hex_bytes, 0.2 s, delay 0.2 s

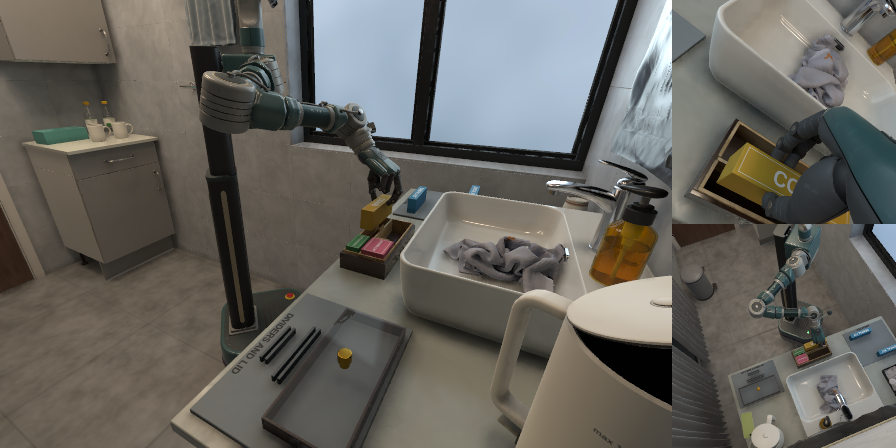R 129 300 822, -2 100 -1, 86 1 -50, 29, tips 15 22 125, 24 66 126, 6 67 125, -10 38 59, -21 40 54. Base. Camera 426, 0 42 91, 100 0 0

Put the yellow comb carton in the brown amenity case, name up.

8117F68207F681F800D90800800800800800800800800800800800800800800800800800800
